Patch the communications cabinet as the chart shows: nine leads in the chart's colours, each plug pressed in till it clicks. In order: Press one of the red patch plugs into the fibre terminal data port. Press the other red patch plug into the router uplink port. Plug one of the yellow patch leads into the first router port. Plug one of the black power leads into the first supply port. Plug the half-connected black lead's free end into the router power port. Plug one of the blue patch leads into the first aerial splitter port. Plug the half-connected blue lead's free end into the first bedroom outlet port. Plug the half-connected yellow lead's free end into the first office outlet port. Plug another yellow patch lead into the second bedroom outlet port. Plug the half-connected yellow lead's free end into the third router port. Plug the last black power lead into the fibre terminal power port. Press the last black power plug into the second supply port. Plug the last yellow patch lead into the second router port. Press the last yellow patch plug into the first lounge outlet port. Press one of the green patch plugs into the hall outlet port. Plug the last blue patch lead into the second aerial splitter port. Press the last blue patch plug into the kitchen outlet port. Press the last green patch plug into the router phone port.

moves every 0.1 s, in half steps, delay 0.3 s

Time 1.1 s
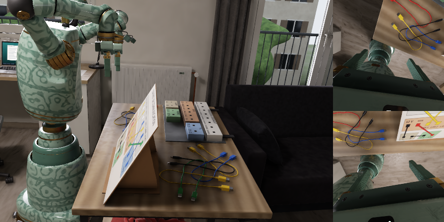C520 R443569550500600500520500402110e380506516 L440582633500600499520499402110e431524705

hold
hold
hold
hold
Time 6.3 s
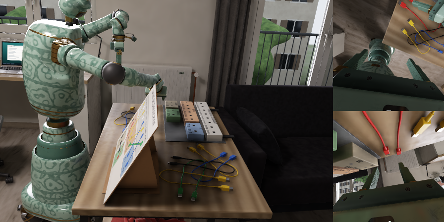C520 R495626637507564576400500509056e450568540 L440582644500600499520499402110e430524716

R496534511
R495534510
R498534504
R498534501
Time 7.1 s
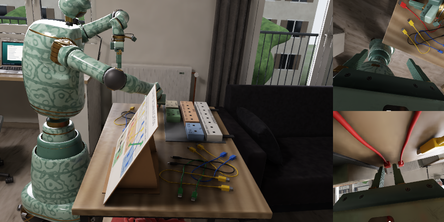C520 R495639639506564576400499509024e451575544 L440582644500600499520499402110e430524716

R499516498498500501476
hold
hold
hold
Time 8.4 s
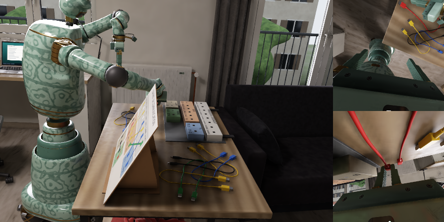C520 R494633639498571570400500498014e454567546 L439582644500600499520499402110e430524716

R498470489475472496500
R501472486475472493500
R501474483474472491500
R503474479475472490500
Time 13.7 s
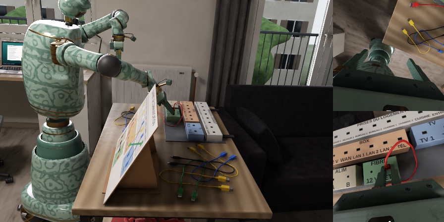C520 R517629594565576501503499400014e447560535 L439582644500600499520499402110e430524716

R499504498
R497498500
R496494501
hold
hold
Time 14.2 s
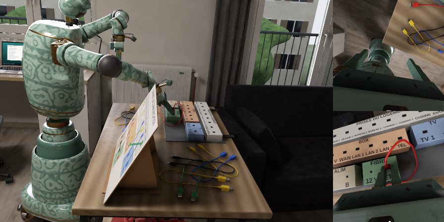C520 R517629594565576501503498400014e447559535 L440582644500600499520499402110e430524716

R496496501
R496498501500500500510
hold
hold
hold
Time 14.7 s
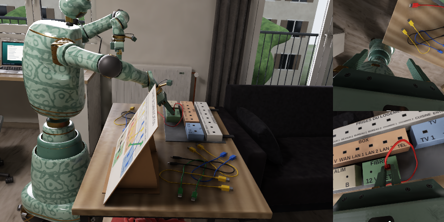C520 R517629594564576501503498400022e447559535 L440582644500600499520499402110e430524716

R499496498
R487480498e495484494
R476458500
R472434501
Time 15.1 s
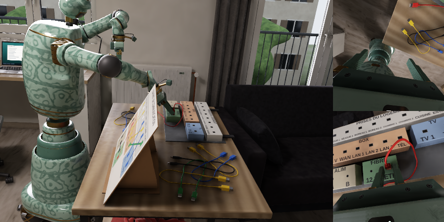C520 R517629594564577501503498400024e447559535 L440582644500600499520499402110e430524716

R473420500500502500505
R482426497500514503500
R490444495500528506504
R496458498499534508500
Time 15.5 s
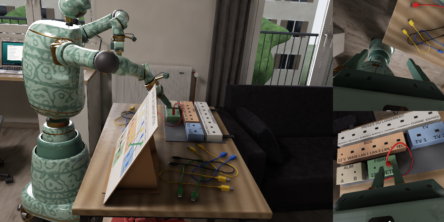C520 R511615593565576501503499400029e443553531 L440582644500600499520499402110e430524716

R494468500501534510505
R490472504502534511500e520460535
R489474509503534513504e520458538
R487482519505534514500e524468546
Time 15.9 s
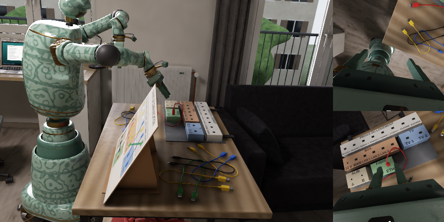C520 R509606593559580487480499402038e447547536 L440582644500600499520499402110e430524716

R484494524506532516505
R484500527507530517500
R483506529511530519504
R484512530514528519500
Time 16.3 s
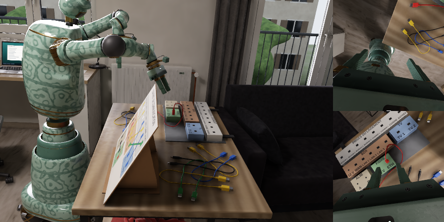C520 R507602596546586477456499410047e451540545 L440582644500600499520499402110e430524716

R485516529514526519505
R485516529516524521500
R485516529518524521500
R485516529520522520500
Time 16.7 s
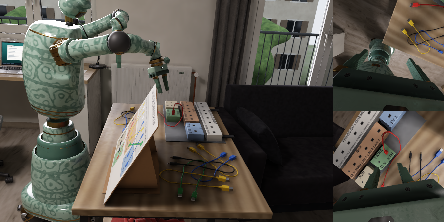C520 R503605603527593477437499422056e455538552 L440582644500600499520499402110e430524716

R487516530523518520500
R487516530523518520500
R485516532526518520500
R486514533527514519500
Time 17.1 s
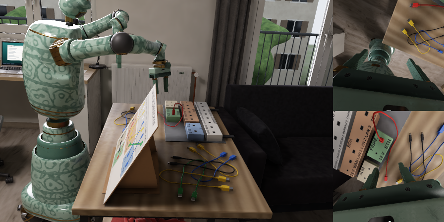C520 R501608609509599489425500434056e457540555 L440582644500600499520499402110e430524716

R488514532527514519500
R488514532527514519500
R488514532529512517500
R489514530530510516500
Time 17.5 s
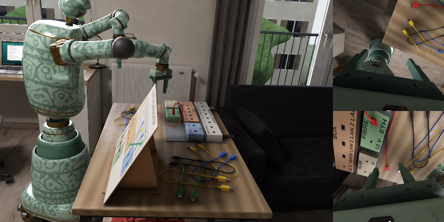C520 R498612617493599508417499444056e458545555 L440582644500600499520499402110e430524716

R489516530531510518500
R490518528531508518500
R491518526531508518500
R493518525532508515500
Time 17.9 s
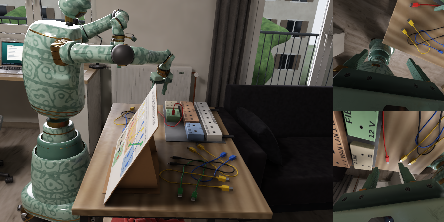C520 R495616624482593531413499451056e458553553 L440582644500600499520499402110e430524716

R493520522532506515500
R493520519533506516500
R495522515532506515500e489566494
R496528511525504510500e489564496
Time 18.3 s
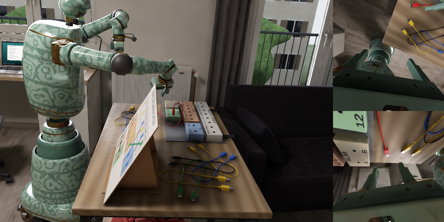C520 R493621629473580553411499455056e457563551 L440582644500600499520499402110e430524716

R497532508519502507500e490556504
R497520505e493534504
R498506501503500500500e497510500
hold
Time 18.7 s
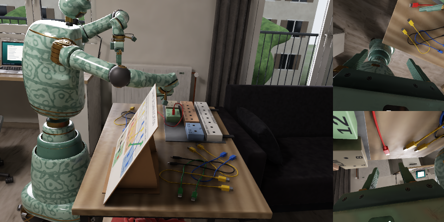C520 R492627632468565569409500458056e455576550 L440582644500600499520499402110e430524716

hold
R496516501500496500468
R491534502500490500500e499532520
R494540502e496542520
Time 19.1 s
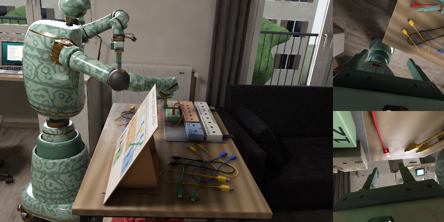C520 R492628632468564569409500458056e454577550 L440582644500600499520499402110e430524716

R497538500e493536514
R500528500e495524510
R500522500
R500514500
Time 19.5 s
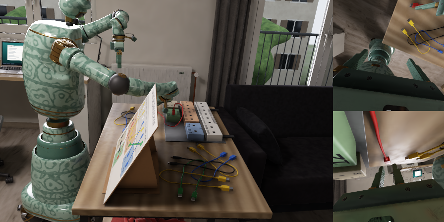C520 R491636633464564568411500453024e453584554 L440582644500600499520499402110e430524716

R498506501
hold
hold
R498504501500500500476
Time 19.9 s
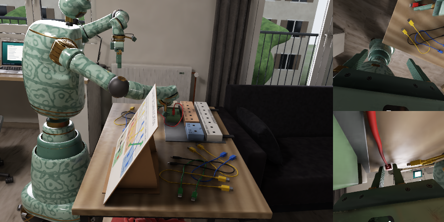C520 R491639633464564568411500454024e453586555 L439582644500600499520499402110e430524716

hold
hold
hold
R500504500
hold
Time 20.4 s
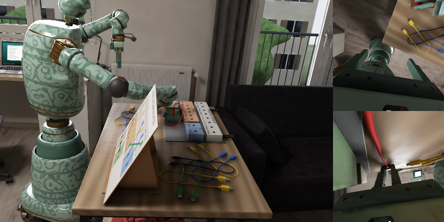C520 R491639633464564568411500454014e453586555 L439582644500600499520499402110e430524716

hold
R499482498495496497500
R499458498489492494500
R497448497482486489500
R498454494477480486500
R502456493476478484500
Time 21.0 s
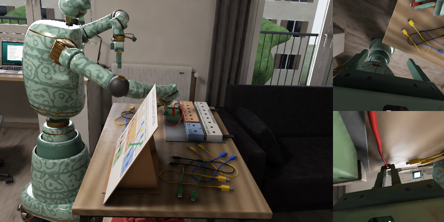C520 R492635632464567565413500451014e454583554 L440582644500600499520499402110e430524716

R506458495474478483500
R510458494476478481500
R516458494477476480500
R520462496477478480500
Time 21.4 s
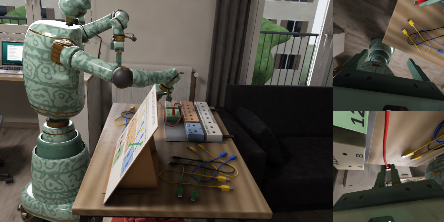C520 R492625631464582545421500438014e458573557 L440582644500600499520499402110e430524716

R524462497479478479500
R529464496479478476500
R534468497482480476500
R539470495483478475500
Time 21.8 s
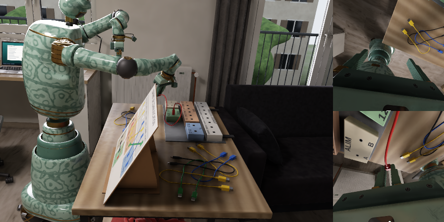C520 R497616630472593525433500425014e462564564 L440582644500600499520499402110e430524716

R541472498483478475500
R544476499485480473500
R547480499485478471500
R550484499485478471500
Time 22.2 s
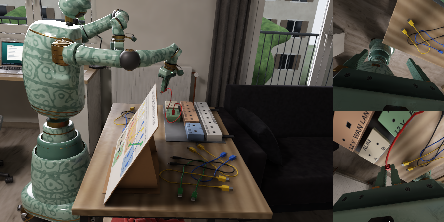C520 R506610629487599508447500415014e463557571 L440582644500600499520499402110e430524716

R551486501488480471500
R552490502491480471500
R552496502491478471500
R552500502492478470500
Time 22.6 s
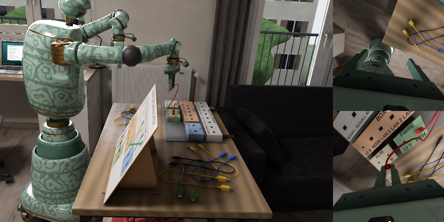C520 R515606629505600498460500409014e464555575 L440582644500600499520499402110e430524716

R554502504494478468500
R551510503494478468500
R544520504496480469500
R535530504498478467500
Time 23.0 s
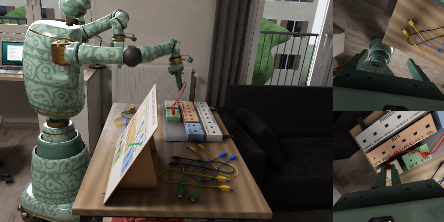C520 R529605629530595493478500403014e464557578 L440582644500600499520499402110e430524716

R524538503499478469500
R515544502499480472500
R507548502500484476500
R500546503501490486500e494524481
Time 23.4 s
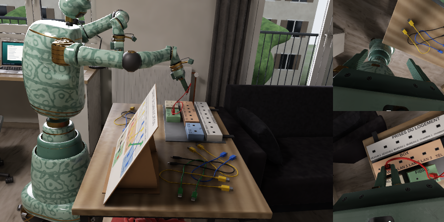C520 R537611630552585497494500400014e464564574 L440582644500600499520499402110e430524716

R498540501
R497524500502498499500
R497508500
hold
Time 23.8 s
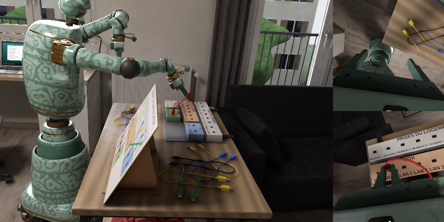C520 R538621630561579501502500400014e462569571 L440582644500600499520499402110e430524716

hold
R497504503497500497500
R496510501495500497500
R496510501
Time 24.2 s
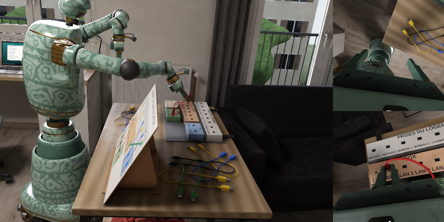C520 R538622630562579502503501400014e462570570 L440582644500600499520499402110e430524716

R498508501499502498500
R498508501
R499510498
R499510498
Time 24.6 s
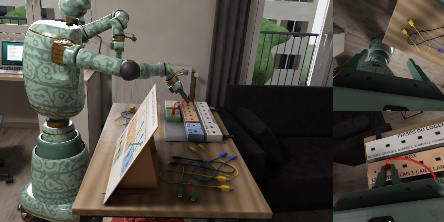C520 R538625631563578500502498400014e462571571 L440582644500600499520499402110e430524716

R500512500
hold
hold
hold
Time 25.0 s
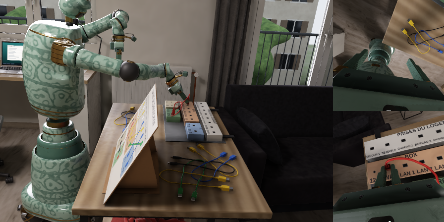C520 R538626631564577500502498400014e462572572 L439582644500600499520499402110e430524716

R500512500
R501520502
R503524500
R504526502
R504520502
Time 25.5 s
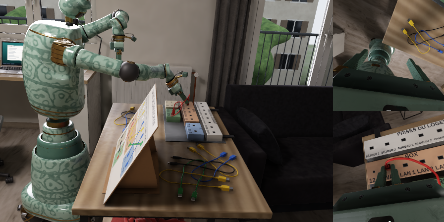C520 R538627631564577500502498400014e462573572 L439582644500600499520499402110e430524716

R503518500
R503512500
R500506500
R498500501
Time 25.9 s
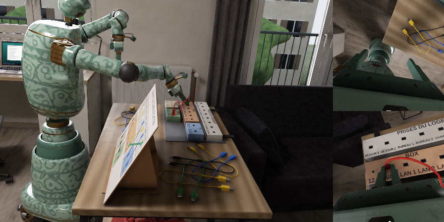C520 R538628631564577500502498400014e462574572 L439582644500600499520499402110e430524716

R496496501
R496494501
hold
hold
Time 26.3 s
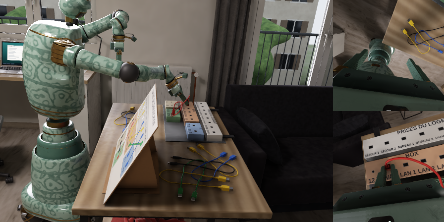C520 R538628631564577500502498400014e462574572 L440582644500600499520499402110e430524716

R496496501
R496498501500500500510
hold
hold
hold
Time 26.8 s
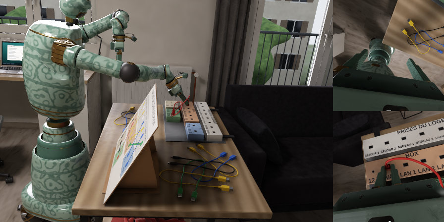C520 R538628631564577500502498400014e462574572 L440582644500600499520499402110e430524716

R499496498
R492482499
R482466500
R476452500e501470483
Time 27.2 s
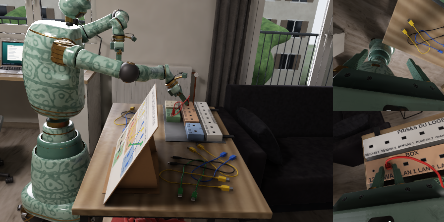C520 R537628631563577500502498400024e462573572 L440582644500600499520499402110e430524716

R476440500
R482428500
R486422502
R490426501
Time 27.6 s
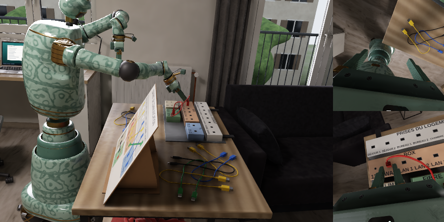C520 R533620631564577500502498400024e462568568 L440582644500600499520499402110e430524716

R494432500
R494442500500498500500
R496452501
R497472500
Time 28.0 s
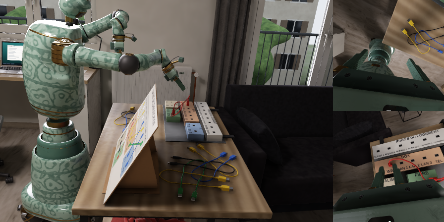C520 R531604631564577500502498400024e462560566 L440582644500600499520499402110e430524716

hold
hold
R500500500
B500501500
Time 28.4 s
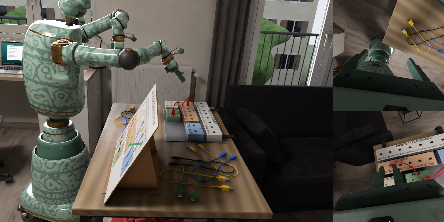C520 R530596631563577500503498400024e462557566 L440582644500600499520499402110e430524716

B501509494
B502523485
B504536476
B506546469
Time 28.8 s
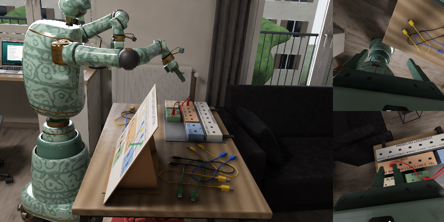C520 R530596630563577500502498400024e462557567 L439582644500600499520499402110e431524717

B506552465
B506552465
B506548468
B505539474
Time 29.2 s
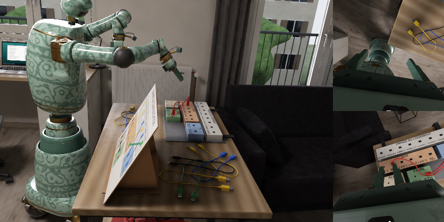C520 R527596635563577494493498400024e453557577 L438582656500600499511499401110e436524729

B503525483
B501510493
hold
hold
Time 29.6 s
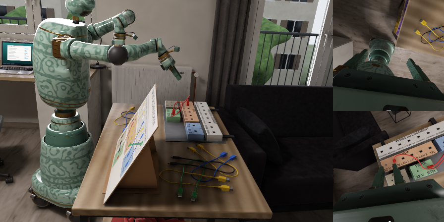C520 R525596638562577489485498401024e447557586 L438582667500600499503499400110e442524739

hold
R497500503501502502505
R483506493502510509500
R470512487502520517508
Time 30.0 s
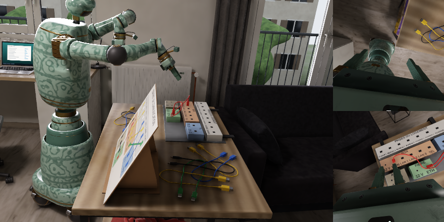C520 R525596638562577489485498401024e447557586 L438582667500600499503499400110e442524739

R465514488506526522500
R465514491507528523504
R465514491507528523500
R465514488508526522505
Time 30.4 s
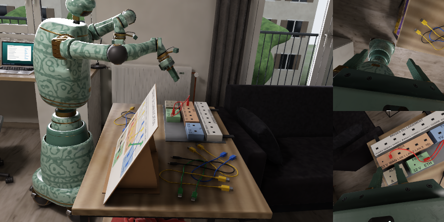C520 R521598636554583485475498403034e447556586 L438582666500600499503499400110e442524739

R465514491510526521500
R465512491510526521504
R467512492511526522500
R467512492513526521504
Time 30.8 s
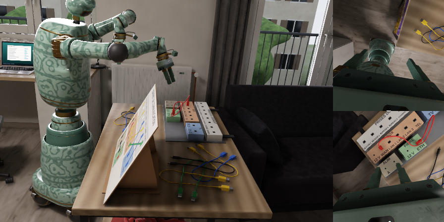C520 R512602633534592481453499412043e447554588 L438582666500600499503499400110e442524739

R467512492514528519500
R467512492516528518505
R468512494516526518500
R466512495517526517500
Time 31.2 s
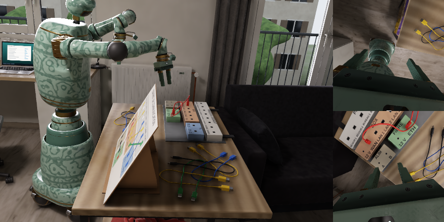C520 R505605631516598485436499423051e447553586 L438582666500600499503499400110e442524739

R468512494518526514500
R468512494519526515500
R469510495519526515500
R470508497519526513500
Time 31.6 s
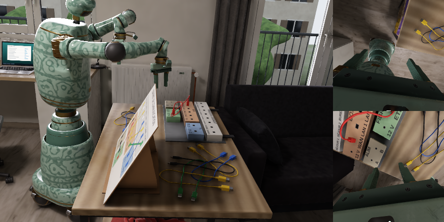C520 R498608630502600496422500438056e444554581 L438582666500600499503499400110e442524739

R470508497521526511500
R469510495522526510500
R470510497522526510500
R472508495521526508500
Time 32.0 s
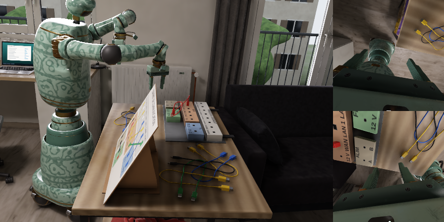C520 R491610629493599512411499455056e440556574 L438582667500600499503499400110e442524739

R472508495522526507500
R473508497524526506500
R473510497524526506500
R475510496524526503500
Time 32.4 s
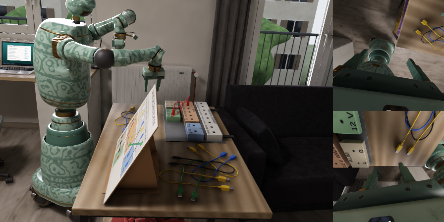C520 R485613628492595530403500474056e434559565 L438582666500600499503499400110e442524739

R478512496523526501500
R479514497523526501500
R480514499524526500500
R482516497526526499500
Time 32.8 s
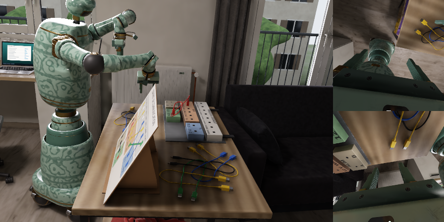C520 R480615627497588548400500495056e424564556 L438582666500600499503499400110e442524739

R483518496524526497500
R486520496523528496500
R490522498523528496500
R493524498522526494500
